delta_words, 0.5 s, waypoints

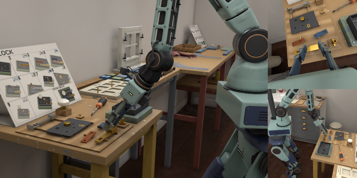R -62 382 1026, -53 82 22, 41 1 91, 52. Base. Camera 429, 1 25 97, 100 -4 0

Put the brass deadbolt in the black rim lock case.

R right 1 down 6 away 1 tipaway 0
